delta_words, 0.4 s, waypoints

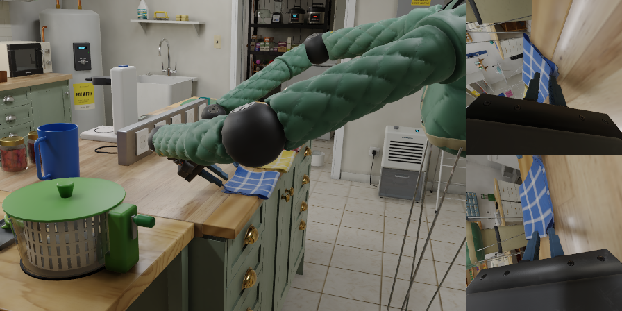R 30 449 1455, 44 58 -69, -63 74 23, 19. L -25 451 1280, 78 60 20, -63 74 23, 18. Base. Camera 1400, 1 28 96, 100 -2 0

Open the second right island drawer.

R left 16 up 20 away 22 tipaway 0 open 3 L left 27 up 21 near 5 tipaway 0 open 3 B500500500
